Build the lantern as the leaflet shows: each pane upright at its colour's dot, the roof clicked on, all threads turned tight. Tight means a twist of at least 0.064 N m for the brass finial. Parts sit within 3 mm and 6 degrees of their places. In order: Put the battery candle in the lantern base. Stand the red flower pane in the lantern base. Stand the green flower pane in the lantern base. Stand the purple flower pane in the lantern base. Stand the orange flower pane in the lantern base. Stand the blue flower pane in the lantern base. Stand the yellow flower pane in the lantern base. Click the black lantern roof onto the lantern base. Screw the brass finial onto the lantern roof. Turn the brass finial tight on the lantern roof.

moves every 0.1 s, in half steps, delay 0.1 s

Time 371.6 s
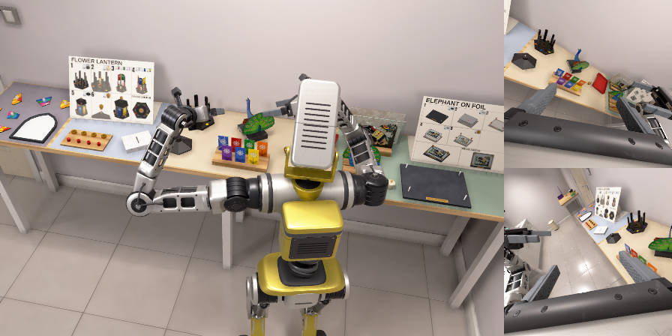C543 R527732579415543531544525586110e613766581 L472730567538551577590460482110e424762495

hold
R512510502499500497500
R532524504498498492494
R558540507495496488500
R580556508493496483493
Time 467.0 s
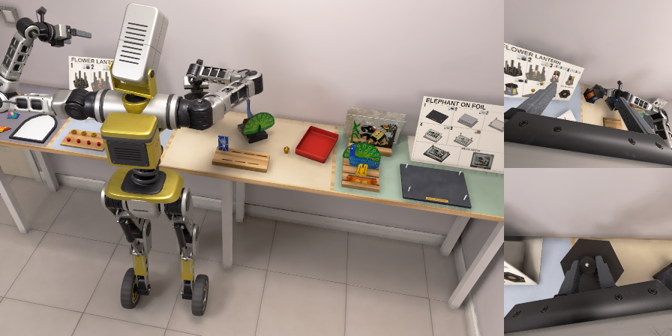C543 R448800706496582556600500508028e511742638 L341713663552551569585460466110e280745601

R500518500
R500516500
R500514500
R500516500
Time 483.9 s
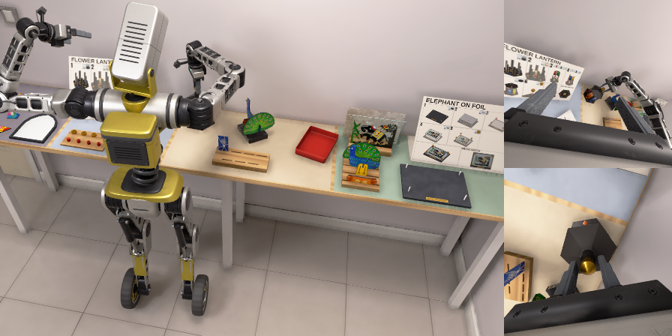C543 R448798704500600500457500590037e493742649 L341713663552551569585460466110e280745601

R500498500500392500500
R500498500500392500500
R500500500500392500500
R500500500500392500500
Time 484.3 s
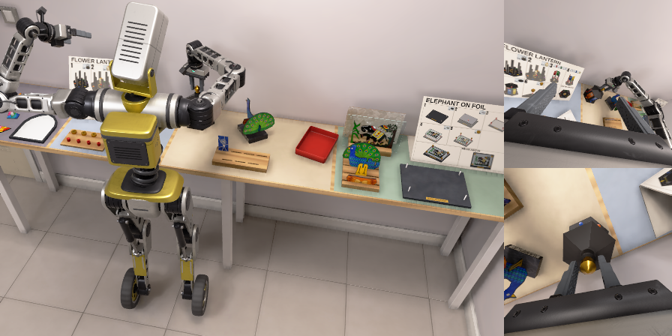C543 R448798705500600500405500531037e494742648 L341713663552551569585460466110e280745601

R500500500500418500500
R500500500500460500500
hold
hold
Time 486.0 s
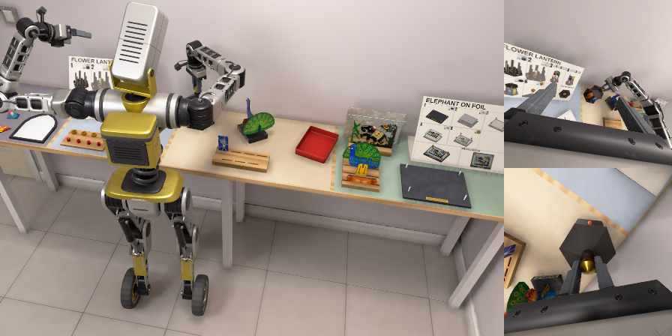C543 R448798704500600500452500588025e493742648 L341713663552551569585460466110e280745601

R500500500500608500500e499492502
R500500500500608500500
R500500500500608500500
R500500500500608500500
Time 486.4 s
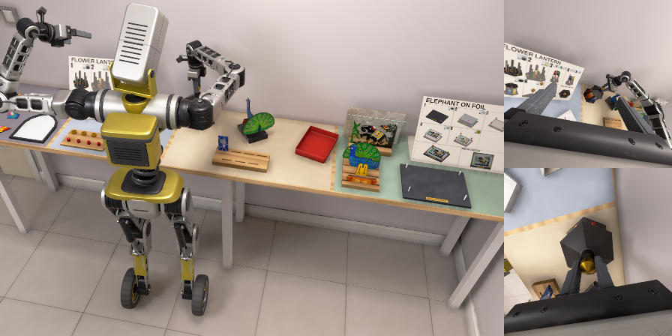C543 R448798705500600500530500595025e493741649 L341713663551551569585460466110e280745601

R500500500500608500500
R500500500500608500500
R500500500500608500500
R500500500500606500500
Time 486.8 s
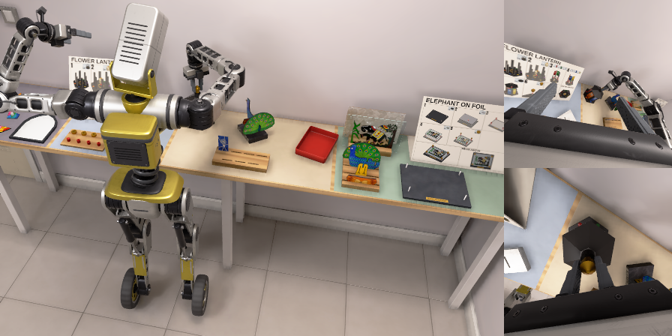C543 R448798705500600500590500545025e493742649 L341713663551551569585460466110e280745601

R500500500500606500500
R500500500500608500500
R500500500500608500500
R500500500500608500500
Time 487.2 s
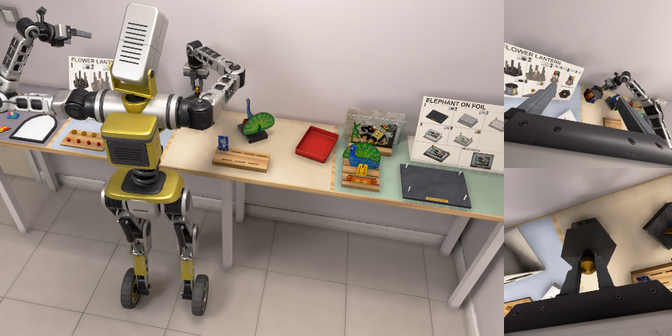C543 R448798705500600500594500467025e494742649 L341713663551551569585460466110e280745601

R500500500500608500500
R500500500500608500500
R500500500500608500500
R500500500500608500500
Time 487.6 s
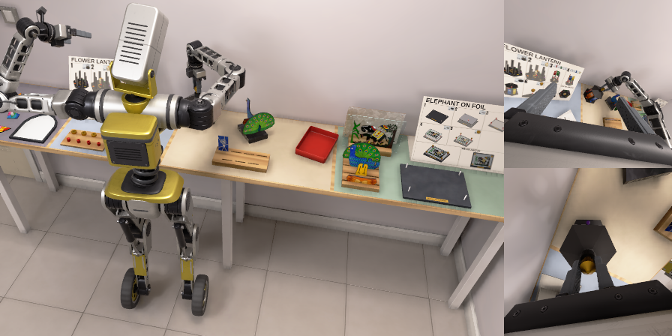C543 R448798705500600500541500409025e494743648 L341713663552551569585460466110e280745601

R500500500500608500500
R500500500500584500500
R500500500500540500500
hold
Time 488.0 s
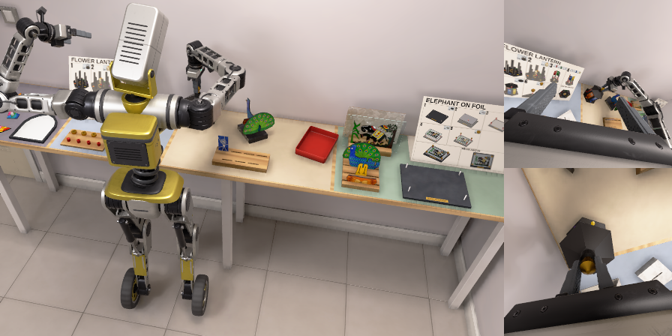C543 R448798705500600500469500405025e494743648 L341713663552551569585460466110e280745601

hold
R500500500500500500512
hold
hold
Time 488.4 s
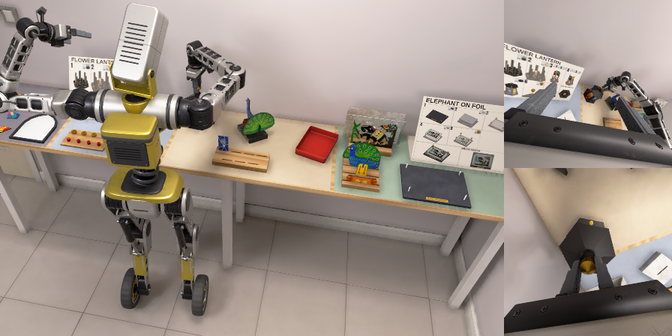C543 R448798705500600500465500406025e494743648 L341713663552551569585460466110e280745601

hold
R500500500500492500500
R500500500500456500500
R500500500500416500500
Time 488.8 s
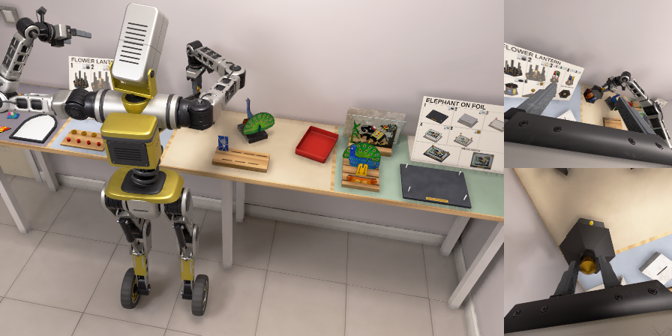C543 R448798704500600500467500406037e494743648 L341713663552551569585460466110e280745601

R500500500500396500500
R500500500500392500500
R500500500502392501500
R500500500502392501500
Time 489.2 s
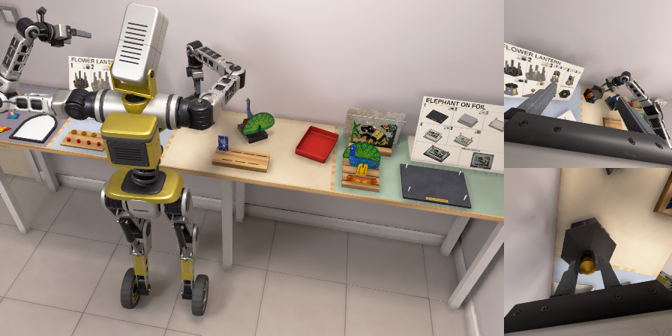C543 R448798704500600500536500407037e494743648 L341713663552551569585460466110e280745601

R500500500500392500500
R500500500501392498500
R500500500500392500500
R500500500500392500500
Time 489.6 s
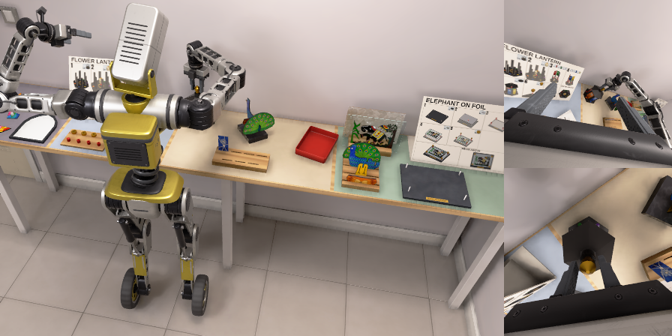C543 R448798704500600500592500461037e494743648 L341713663552551569585460466110e280745601

R500500500500394500500
R500498500500394500500
R500498500500392500500
R500500500500392500500
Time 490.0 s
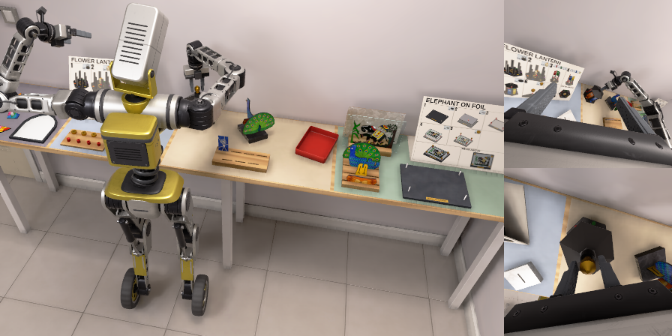C543 R448798704500600499592500539037e494742648 L341713663552551569585460466110e280745601

R500502500500392500500
R500500500500392500500
R500500500500392500500
R500500500500392500500
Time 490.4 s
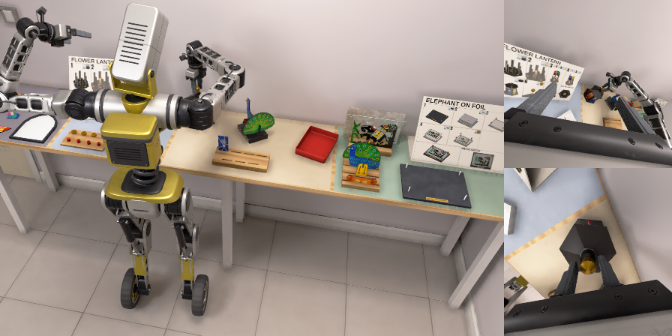C543 R448798704500600500535500594037e493742649 L341713663552551569585460466110e280745601

R500500500500392500500
R500500500500392500500
R500500500500392500500
R500500500500394500500
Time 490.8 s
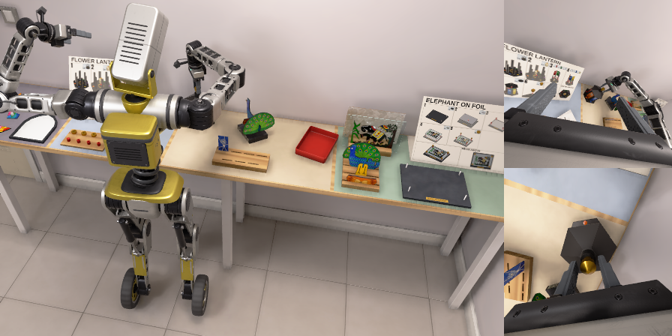C543 R448798704501600500457500590037e493742649 L341713663552551569585460466110e280745601

R500500500500394500500
R500500500500392500500
R500500500500392500500
R500500500500400500500
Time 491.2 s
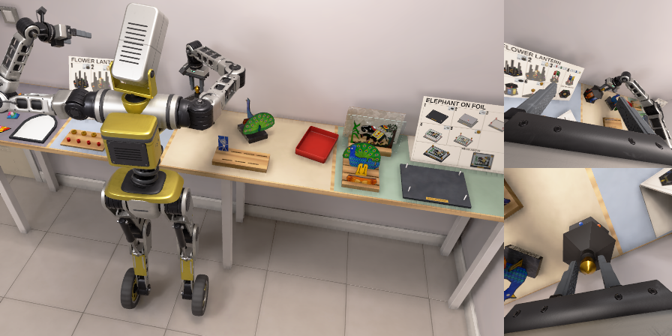C543 R448798704500600500405500531037e494742648 L341713663552551569585460466110e280745601

R500500500500436500500
hold
hold
R500500500500500500483
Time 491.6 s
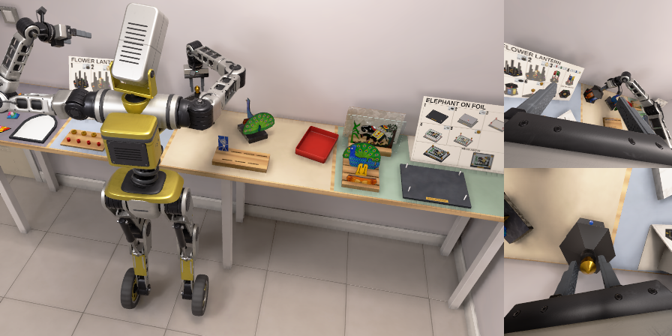C543 R448798704500600501401500484037e494742648 L341713663552551569585460466110e280745601

hold
hold
hold
R500500500500508500500
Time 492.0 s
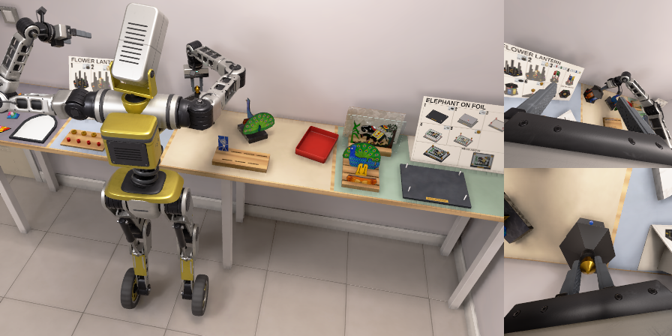C543 R448798704500600501401500483025e494742648 L341713663552551569585460466110e280745601

R500500500500546500492
R500500500500584500500
R500500500500604500500
R500500500500608500500e500492500
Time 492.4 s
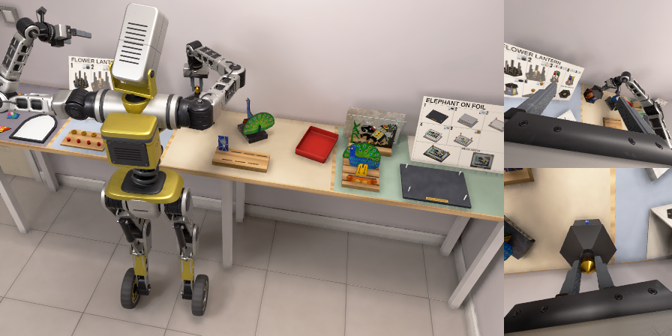C543 R448798704500600501401500516025e494742648 L341713663552551569585460466110e280745601

R500500500500608500500
R500500500500608500500
R500500500500608500500
R500500500500608500500
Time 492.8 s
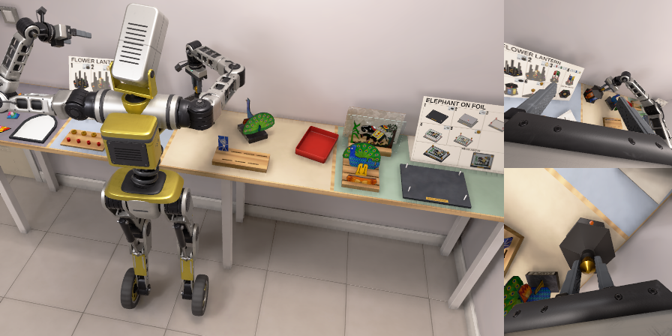C543 R448798704501600500443500582025e493741649 L341713663552551569585460466110e280745601

R500500500500608500500
R500500500500608500500
R500500500500608500500
R500500500500606500500
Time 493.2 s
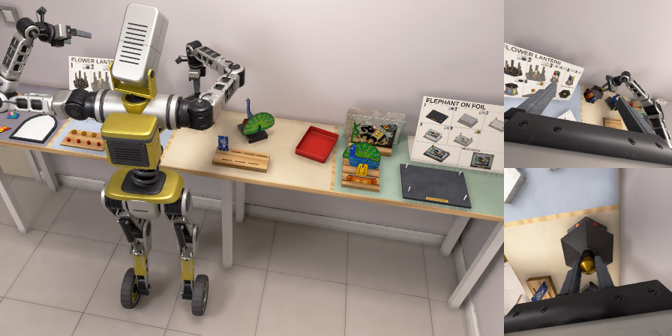C543 R448798705501600500520500598025e493741649 L341713663551551569585460466110e280745601

R500500500500606500500
R500500500500608500500
R500500500500608500500
R500500500500608500500
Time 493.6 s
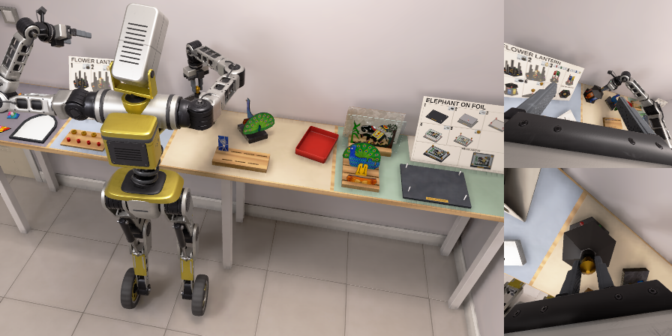C543 R448798705500600499584500554025e493742649 L341713663551551569585460466110e280745601

R500500500500608500500
R500500500500608500500
R500500500500608500500
R500500500500608500500
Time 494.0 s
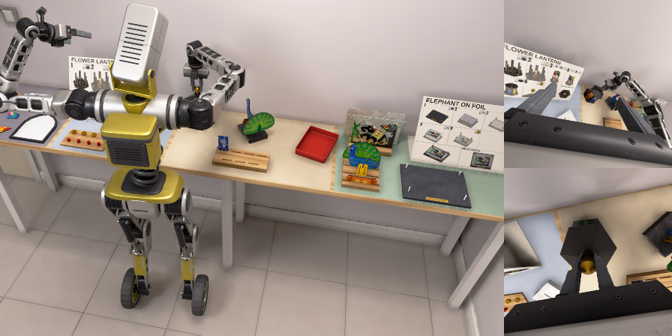C543 R448798705500600499597500476025e493742649 L341713663552551569585460466110e280745601

R500500500500608500500
R500500500500608500500
R500500500500608500500
R500500500500608500500
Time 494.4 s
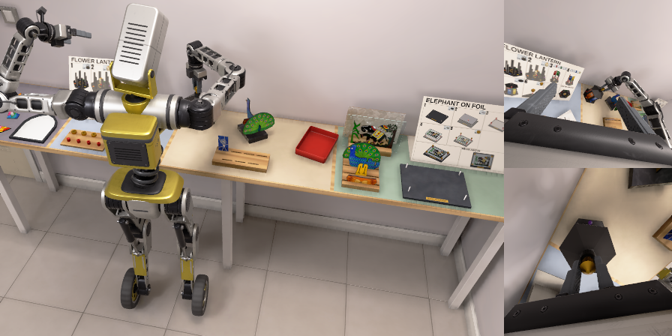C543 R448798705499600500550500413025e494743648 L341713663552551569585460466110e280745601

R500500500500608500500
R500500500500600500500
R500500500500562500500
R500500500500522500500
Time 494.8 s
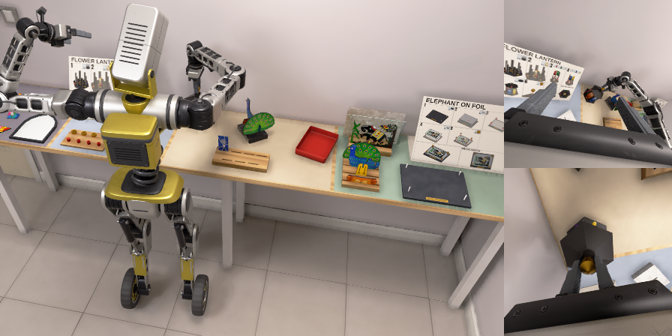C543 R448798705500600500474500403025e494743648 L341713663552551569585460466110e280745601

R500500500500504500500
hold
R500500500500500500512
hold
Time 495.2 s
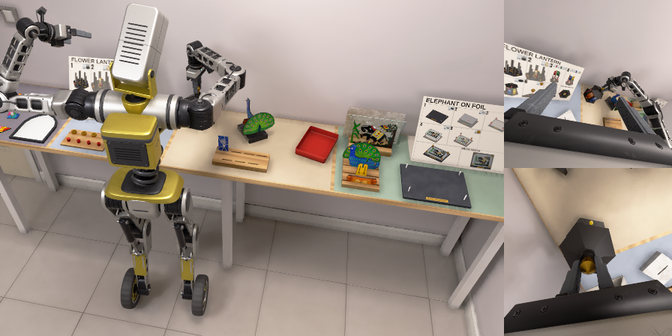C543 R448798705500600500465500406025e494743648 L341713663552551569585460466110e280745601

hold
hold
R500500500500492500500
R500500500500456500500
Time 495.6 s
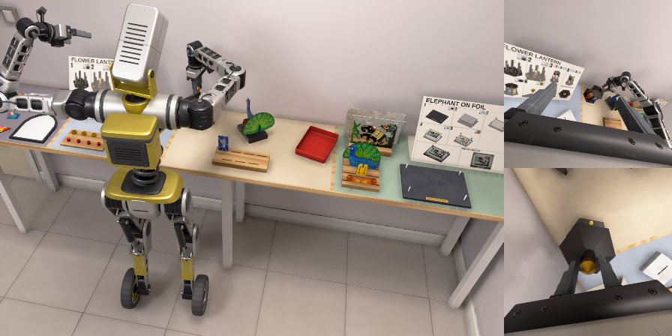C543 R448798704500600500465500406037e494743648 L341713663552551569585460466110e280745601

R500500500500416500500
R500500500500396500500
R500500500500392500500
R500500500501392498500
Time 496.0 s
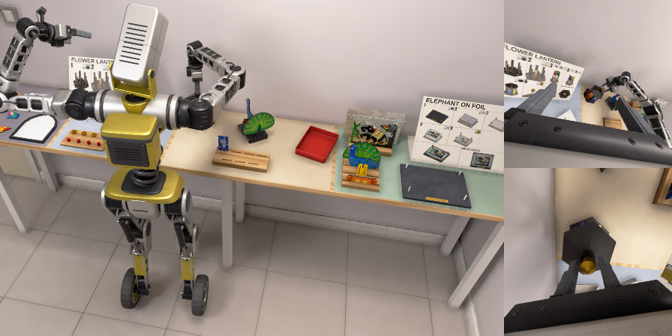C543 R448798704499600500526500403037e494743648 L341713663552551569585460466110e280745601

R500500500500392500500
R500500500500392500500
R500500500500392500500
R500500500500392500500
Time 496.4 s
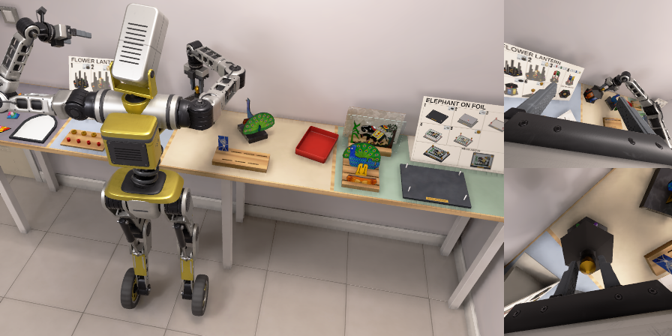C543 R448798704500600500588500452037e494743648 L341713663551551569585460466110e280745601

R500500500500392500500
R500500500500392500500
R500500500500392500500
R500500500500394500500
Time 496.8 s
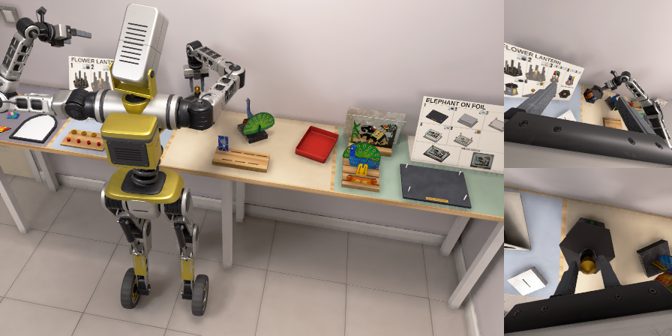C543 R448798704500600499595500530037e493743649 L341713663552551569585460466110e280745601

R500500500500394500500
R500500500500392500500
R500500500500392500500
R500500500500392500500
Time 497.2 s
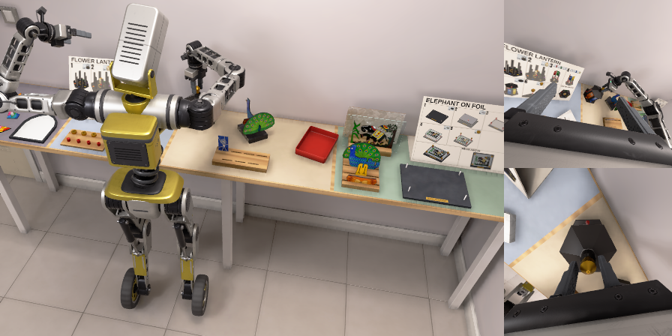C543 R448798704501600500544500590037e493742649 L341713663552551569585460466110e280745601

R500500500500392500500
R500500500500392500500
R500500500500392500500
R500500500500392500500
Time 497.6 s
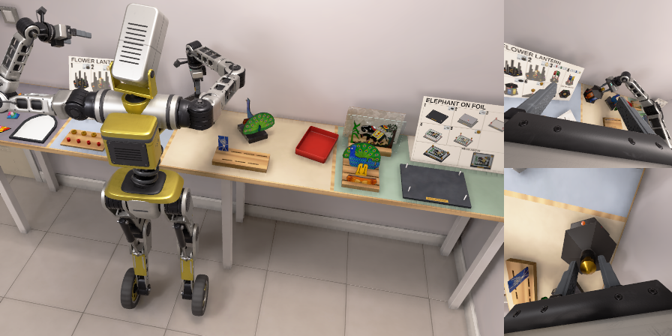C543 R448798704501600500466500594037e494742649 L341713663552551569585460466110e280745601

R500500500498392499500
R500500500498392499500
R500500500500394500500
R500500500500394500500
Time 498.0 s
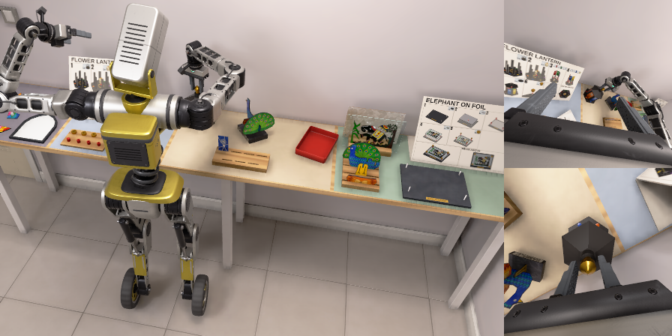C543 R448798704501600500409501541037e493742649 L341713663552551569585460466110e280745601

R500500500500400500500
R500500500500436500500
R500500500500476500500
hold
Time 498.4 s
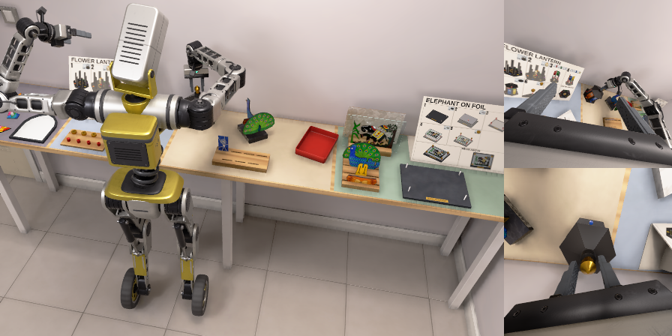C543 R448798704500600501401500484037e494742648 L341713663552551569585460466110e280745601

R500500500500500500483
hold
R500500500
hold
R500500500500508500492
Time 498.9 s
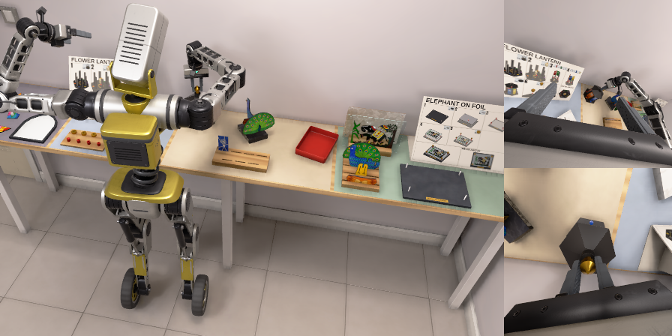C543 R448798704500600501401500483025e494742648 L341713663552551569585460466110e280745601

R500500500500546500500
R500500500500586500500
R500500500500604500500e496494503
R500500500500606500500
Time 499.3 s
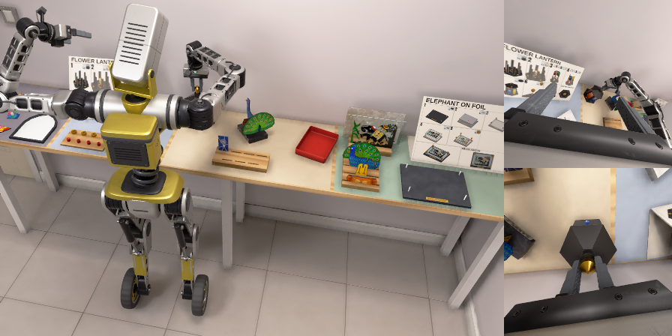C543 R448798704501600500401500516025e494742648 L341713663552551569585460466110e280745601

R500500500500608500500
R500500500500608500500
R500500500500608500500
R500500500500608500500
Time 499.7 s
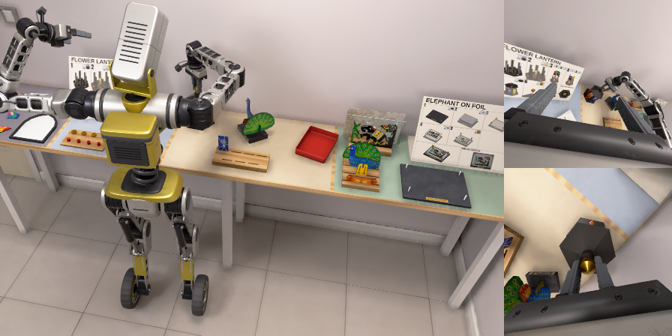C543 R448798704501600500443501582025e493742649 L341713663552551569585460466110e280745601

R500500500500608500500
R500500500500608500500
R500500500502608501500
R500500500502608501500
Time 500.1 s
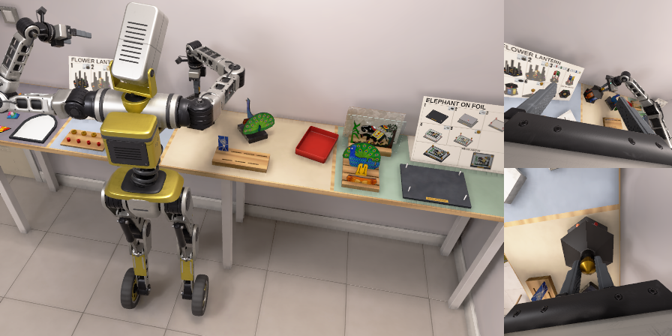C543 R448798705501600499520501598025e493742649 L341713663552551569585460466110e280745601

R500500500500606500500
R500500500500606500500
R500500500500608500500
R500500500500608500500
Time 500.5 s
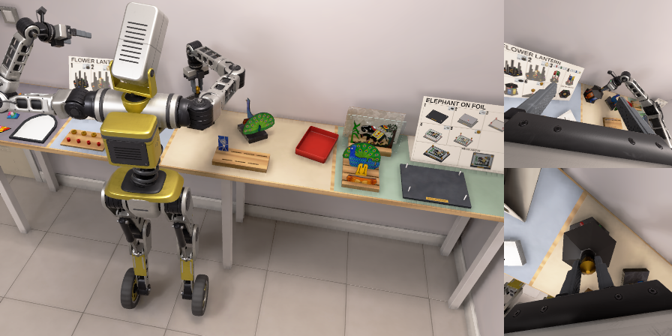C543 R448798705500600500584500554025e493743649 L341713663552551569585460466110e280745601

R500500500500608500500
R500500500500608500500e504496497
R500500500500608500500
R500500500500608500500
